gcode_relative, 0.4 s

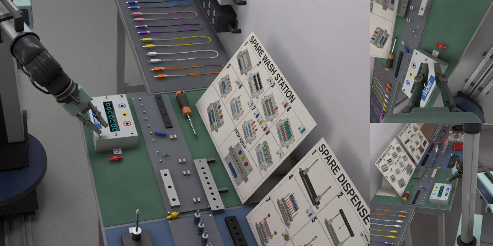R 612 365 90, 14 58 -81, 42 -77 -48, 14. Base. Camera 1760 216 1137, -71 25 -66, 25 96 9

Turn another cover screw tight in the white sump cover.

G91 G1 X0.3 Y1.4 Z-2.4 A-18.9 B-6.9 C34.3 S13.8
